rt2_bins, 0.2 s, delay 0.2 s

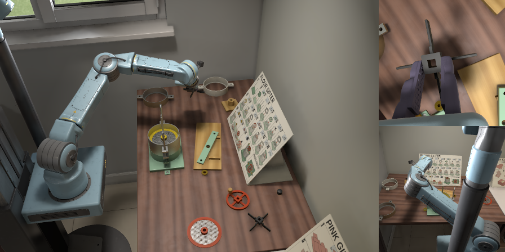R 619 390 185, 25 52 -82, 91 -42 1, 21. Camera 468 -950 1153, 6 74 -67, 99 -12 -4

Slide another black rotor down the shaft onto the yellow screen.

0 110 107 153 128 127 182 255
